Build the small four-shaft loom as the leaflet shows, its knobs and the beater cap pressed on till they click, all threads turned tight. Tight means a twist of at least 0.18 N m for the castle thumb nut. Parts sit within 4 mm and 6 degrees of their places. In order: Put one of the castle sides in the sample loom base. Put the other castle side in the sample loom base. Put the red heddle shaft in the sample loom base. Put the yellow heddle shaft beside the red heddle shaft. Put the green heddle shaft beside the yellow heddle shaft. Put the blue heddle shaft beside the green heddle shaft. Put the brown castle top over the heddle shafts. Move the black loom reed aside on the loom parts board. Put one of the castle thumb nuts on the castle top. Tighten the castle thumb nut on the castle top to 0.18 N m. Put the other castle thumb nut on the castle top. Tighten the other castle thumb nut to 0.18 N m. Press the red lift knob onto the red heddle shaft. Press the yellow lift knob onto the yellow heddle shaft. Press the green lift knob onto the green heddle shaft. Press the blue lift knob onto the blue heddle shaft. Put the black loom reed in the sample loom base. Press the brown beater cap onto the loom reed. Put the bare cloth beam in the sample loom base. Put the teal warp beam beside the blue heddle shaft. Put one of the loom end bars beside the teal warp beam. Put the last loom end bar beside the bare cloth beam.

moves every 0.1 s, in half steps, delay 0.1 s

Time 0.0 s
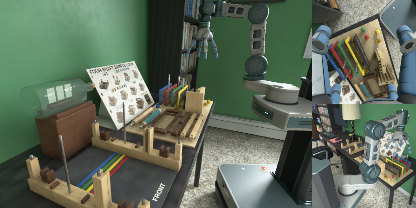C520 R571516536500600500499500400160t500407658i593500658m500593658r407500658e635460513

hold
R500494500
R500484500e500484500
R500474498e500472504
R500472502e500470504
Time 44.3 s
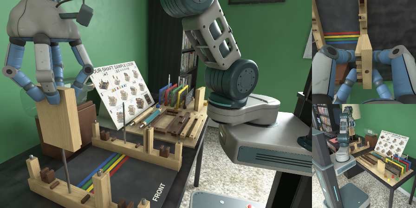C520 R451522333500600499406499466039t500471655i528500656m500530656r472500656e517470361

R502560498i456497469m502452461r543497471
R502570502i456497469m502452461r542497471
R502576502i456497469m502452461r542497471
R502578500i456497470m502452462r543497472
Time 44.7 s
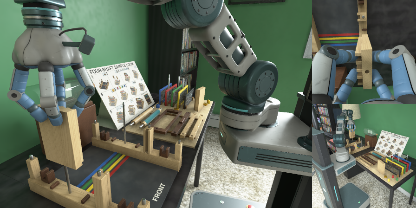C520 R451534333500600498406499466039t500471655i528500656m500530656r472500656e517479348

R502574502i456497470m502452462r543497472
R500562502i456497469m502452461r542497471
R500548500i456497469m502452461r543497471
R500532502i456497469m502452461r543497471
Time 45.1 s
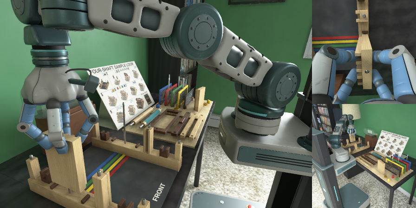C520 R451549332500600499406499466039t500471655i528500656m500530656r472500656e516494341

R500520502i456497470m502452462r543497471
Ri456497470m502452462r543497471
R500502500i457497470m502452462r543497471
Ri457497470m502452462r543497471
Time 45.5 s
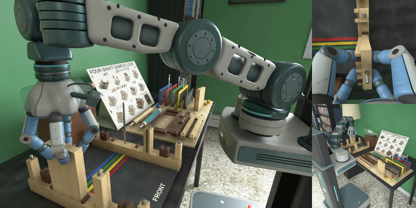C520 R451554332500600499406499466039t500471655i527500655m500529656r472500656e516499340

Ri457497471m502452462r543497471
Rt500528485i461497474m502455467r540497475
Rt500513494i481498491m501477488r520498491
Rt500499500i501500500m500501500r499500500
Rt500498500i503500500m500503500r498500500
Rt500496500i504500500m500504500r496500500
Rt500491500i510500500m500509500r491500500
Rt500489502i512500501m500510501r489500501
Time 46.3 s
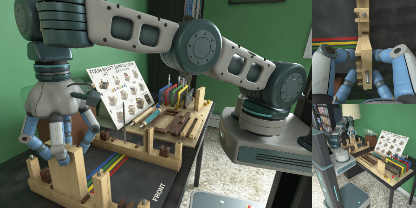C520 R451554333500600499406499466047t500467656i532500656m500534656r468500656e516499340

Rt500491502m500507501
Rt500497501i504500501m500503501r496500501
hold
R500498500
hold
R500498500
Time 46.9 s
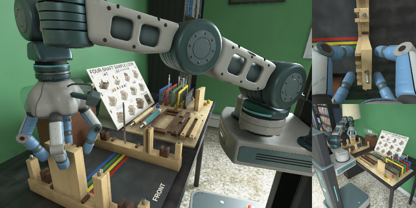C520 R451554333500600499406499466064t500458657i541500657m500542657r458500657e516499340

R500488500
R500472500
R503448506
R507428511498500500500
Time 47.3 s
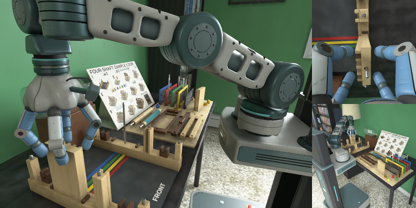C520 R451550333500600499406499466064t500458657i541500657m500542657r458500657e516496341

R512424519496500500500
R517432528496500500500
R523448538496506500500
R528460549494516501500
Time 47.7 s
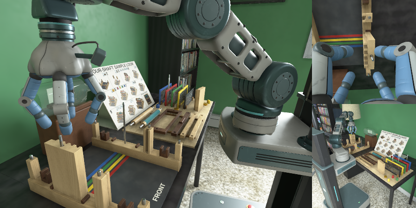C520 R454535337499600497406498467064t500458657i541500657m500542657r458500657e519483346

R533474559494524499500
R536488570494526499500
R540500580494526499500
R544510585494526497500
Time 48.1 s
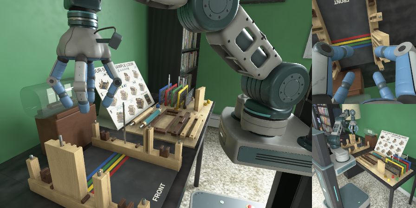C520 R461530350497600492402496483064t500458657i541500657m500542657r458500657e525479350

R545514589494526497500
R543516592496524496500e529514541
R545516589496524496500
R545514589496526496500
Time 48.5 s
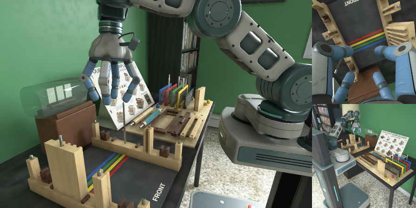C520 R471533369497599487400497501064t500458657i541500657m500542657r458500657e531482358

R545514589496526496500e526510547
R545516589495526495500e528514549
R547514589497524494500
R547514589497524494500
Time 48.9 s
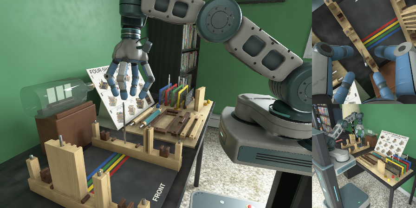C520 R481536387496599484402499520064t500458657i541500657m500542657r458500657e537484368

R534510563498518496500
R517504526
hold
hold
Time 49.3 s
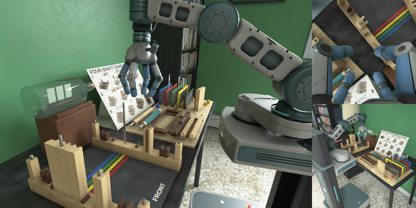C520 R486537398496598483405501530064t500458657i541500657m500542657r458500657e540485375

hold
R519504538500510498500
R541510574500520496500
R553512592498526496500
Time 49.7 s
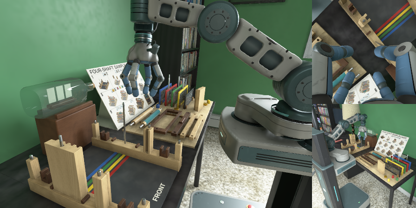C520 R489538403496599483406502534064t500458657i541500657m500542657r458500657e540485376

R555512588498526496500
R556514586500524496500
R560514586499524494500
R562512585501524494500
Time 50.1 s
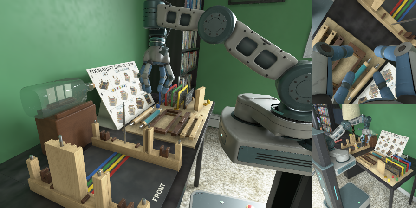C520 R501541421496598483414505551064t500458657i541500657m500542657r458500657e544485386

R562512585501524494500
R564512583502524496500
R566514583502526496500
R568514583504526496500
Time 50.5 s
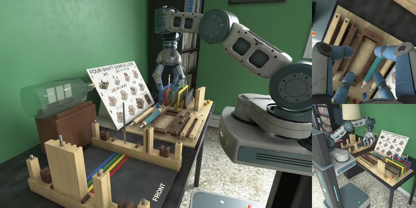C520 R515544439496599484425508566064t500458657i541500657m500542657r458500657e548486396

R568512583503524494500
R568512583503524494500
R570512582504524496500
R572512584505526495500
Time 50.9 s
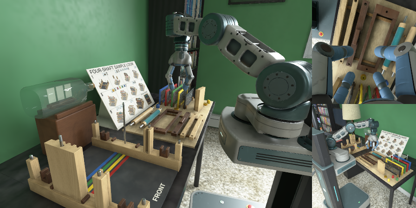C520 R530546457497599486439509579064t500458657i541500657m500542657r458500657e550487406

R572512584507526495500
R570514582507524495500
R572512582508524497500
R572512582508526497500
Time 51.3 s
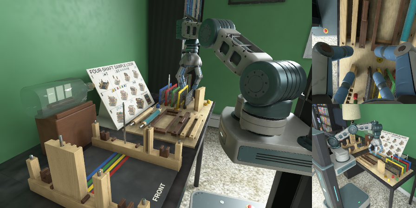C520 R545549474498600490455508589064t500458657i541500657m500542657r458500657e552489416

R570512582508526497500
R566512581510524497500
R561512577510522497500
R547508559508518497500
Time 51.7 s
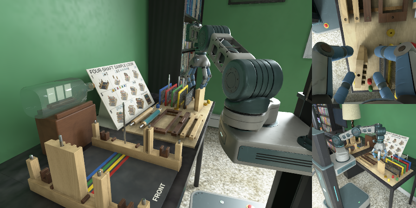C520 R560552492499600496472504596064t500458657i541500657m500542657r458500657e554493428

R531506541508512499500
R512502521506506499500
R505500505
hold
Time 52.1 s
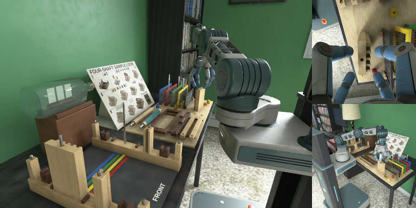C520 R566553499500600500480500598064t500458657i541500657m500542657r458500657e555496435

hold
hold
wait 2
R498502500
hold
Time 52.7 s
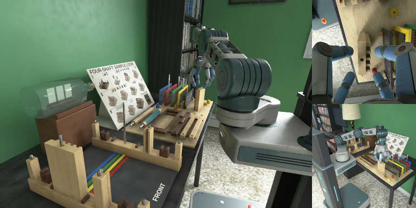C520 R566553499500600500479500598064t500458657i541500657m500542657r458500657e555497435

hold
hold
R500508498
R498518498
R498528498
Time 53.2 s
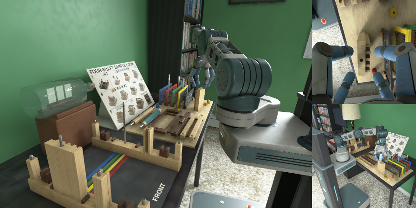C520 R566554499500600500479500598064t500458657i541500657m500542657r458500657e555497435

R498534500t500505500i495500500m500495500r506500500
R500532500t500511500i489500500m500489500r512500500
R500524500t500511500i489500500m500489500r512500500
R500512500t500501500i499500500m500499500r502500500
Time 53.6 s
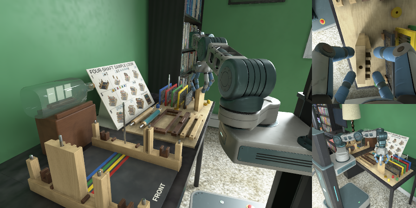C520 R565560499500600500480500598055t500463657i537500657m500538657r463500658e556504435

Rt500510496i484500494m500484494r516500493
Rt500523488i465500481m500465481r535500480
Rt500534480i451500466m500451466r549500465
hold
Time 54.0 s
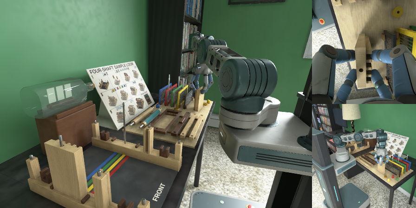C520 R565562499500600500479500598041t500470656i530500656m500530656r471500656e556505435

Rt500531482r545500467
Rm500453466r544500468
hold
hold
R500498500
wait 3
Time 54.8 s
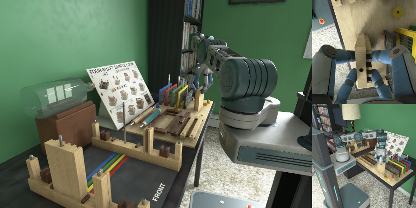C520 R565562499500600500479500598039t500471655i529500656m500530656r473500655e556505435

R498486496
R493472489500498500500e495470493
R472462465500486500500e489462473
R451462439500472500500e492460447
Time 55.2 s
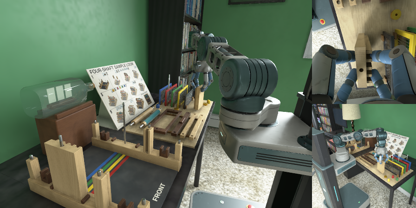C520 R564558497500600500478500598039t500471655i529500656m500530656r473500655e555503434

R439462423500466500500e498460430
R436462417498464500500e496460432
R436464417498462498500e491462437
R434464415498462498500e487458439
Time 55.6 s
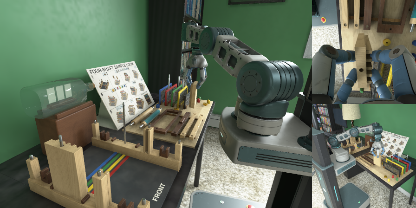C520 R551550481499600500454499589039t500471655i529500656m500530656r473500655e554495421

R434464415498464500500e489462441
R434464415498464500500
R434464415498464498500
R432464415498462498500e502464435
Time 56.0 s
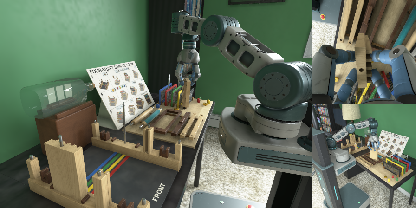C520 R537543464500600500432499574039t500471655i529500656m500530656r473500655e553488408

R432464415498462500500e507464437
R436464417498464500500
R434464417500464500500t500530483
R434464417500464500500
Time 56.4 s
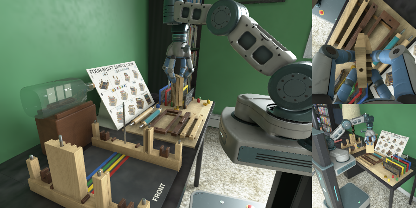C520 R523535446500600500415500553039t500471655i529500656m500530656r473500655e553480395

R436464417500464500500
R434464419498464500500
R432464419498464500500
R434462419498464502500
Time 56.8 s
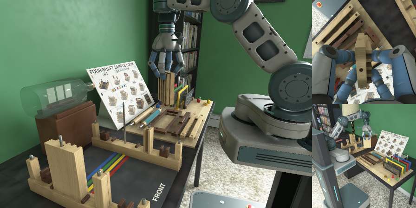C520 R508528429501600500404501528039t500471655i529500656m500530656r473500655e550472383

R436462417500464502500
R436464417500464500500
R434464419500464500500
R432464419498464502500
